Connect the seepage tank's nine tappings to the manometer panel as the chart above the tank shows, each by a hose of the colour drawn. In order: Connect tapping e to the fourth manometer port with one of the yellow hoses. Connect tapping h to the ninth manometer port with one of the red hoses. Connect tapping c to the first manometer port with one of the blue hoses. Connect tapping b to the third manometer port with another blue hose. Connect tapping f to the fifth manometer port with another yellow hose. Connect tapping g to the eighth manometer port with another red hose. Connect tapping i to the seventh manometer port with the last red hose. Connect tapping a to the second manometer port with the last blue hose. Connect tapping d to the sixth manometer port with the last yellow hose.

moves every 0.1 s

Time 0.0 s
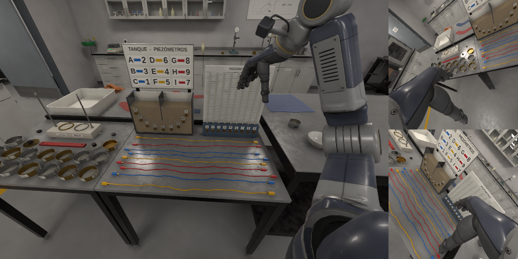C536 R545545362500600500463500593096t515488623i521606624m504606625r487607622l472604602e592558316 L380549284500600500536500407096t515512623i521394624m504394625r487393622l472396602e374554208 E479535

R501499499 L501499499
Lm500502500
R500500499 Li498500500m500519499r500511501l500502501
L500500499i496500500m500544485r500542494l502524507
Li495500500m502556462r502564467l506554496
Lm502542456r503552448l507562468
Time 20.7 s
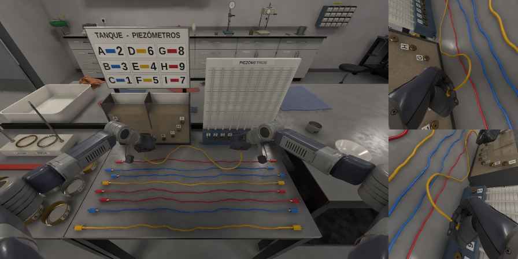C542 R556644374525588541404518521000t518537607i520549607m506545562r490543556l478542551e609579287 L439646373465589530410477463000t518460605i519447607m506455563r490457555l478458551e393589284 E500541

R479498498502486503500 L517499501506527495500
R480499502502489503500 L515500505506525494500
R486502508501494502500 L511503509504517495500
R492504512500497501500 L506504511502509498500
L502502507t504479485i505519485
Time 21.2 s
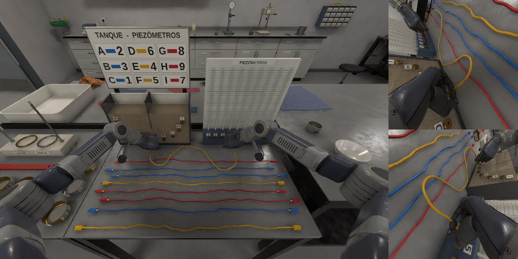C542 R547645378516588545401514507000t518537607i520549607m506545562r490543556l478542551e605584290 L445648378484588545401486493000t518459605i519448607m506455563r490457555l478458551e397595285 E500541

R499500501 Lt503483489i504516489m500499499r500499499l500499499
Re499497502 Lt502487492i503512492m500499498
Lt502490495i502509495m500499499
Lt501493497i501506497m500501501r500500501l501501501
R500500499501501500500 Lt501496498i501504498m500501503r500501503l501501502
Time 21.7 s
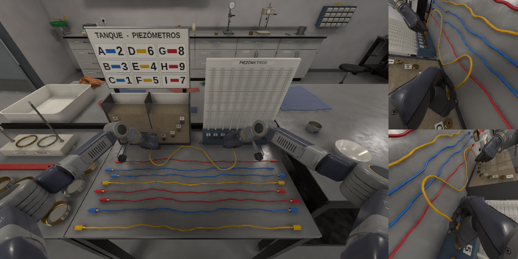C542 R547645379516588545401514507000t518537607i520549607m506545562r490543556l478542551e604584291 L445648378484588545401486492000t517460606i519447608m506455562r490456555l478458550e397595286 E500541

R500500500502504500500 L501500500499499500500m500501505r500502504l501502504
R499499501504506500500 L500500501497497500500
R498499501505507500500 L500499502497496500500m500501504r500501503l501501503
R498500501504506500500 L500499502498497500500m500501503r500501503
R498499502503503500500 L499500503
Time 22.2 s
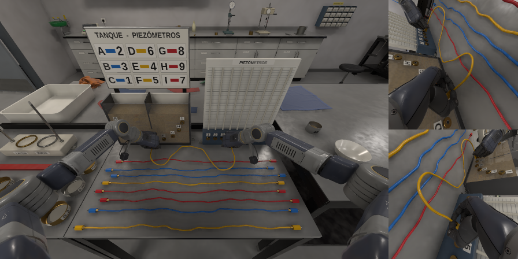C542 R547645380520585549402513518000t518537607i520549607m506545562r490543556l478542551e605583290 L445648379482590541402486489000t517460607i519447609m506456568r490459560l479460555e398593288 E500541

R499499503 L500499504l500500501
R500499504 L500499505m500500501
R500499505 L500499505
R500500508 L500500507
R501500511t501514492i503488491 L499500510
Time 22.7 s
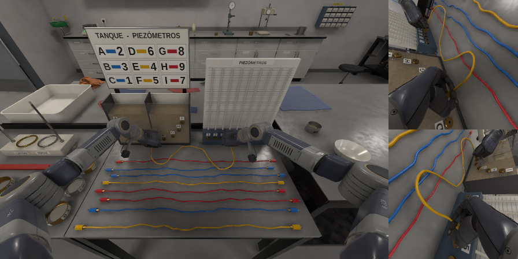C542 R546645383521585549403513518000t518537606i520549607m506545562r490543556l478542551e603584293 L445648383482590540402486489000t517461606i519447608m506457569r490459561l478460556e400593291 E500541

R502500514t501516490i503486489 L498501513500499500500
R502501516t502519489i504484488e491499508 L498501515m500500501r500500501e509494511
R503501515t502521487i504483486 Ll501500501
Rt502523486i504481485 L498501509t500494498
Rt503525484i505479483 Lt501493498i501505498
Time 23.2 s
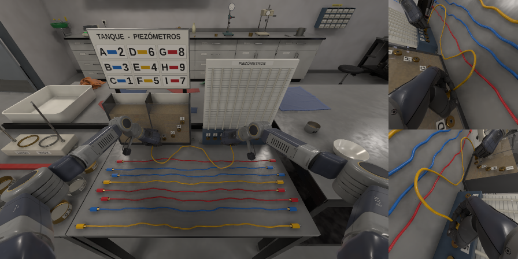C542 R546646386520585549403513518000t519537605i520549606m506545562r490543556l478542551e601584296 L445648386482590540402486489000t518461606i520447608m506457570r490459562l479460556e403592295 E500541

Li501506497
R503500510 L499501507t501492497
R503499505 L499500503t500491497i500507497m500500499r500500499
R502499501 L499500499
R502499499 L500500498t501490496i501508495l500500499
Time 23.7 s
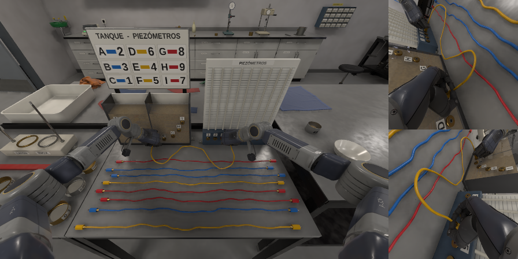C542 R546646384521584550403513519000t519537606i520548607m506545562r490543556l478542551e603584293 L445648384482590540402486488000t517460606i520447608m506457569r490459562l479460556e402592292 E500541

R501498498t503524484i505480483 L500499498500500500500
R501499498i505480482 Lt501492496i500508495r500500499
Rt503525483i505479481 Lt499496498i495503498
Lm500500501r500500501l500500501
Rt503523484i505480483
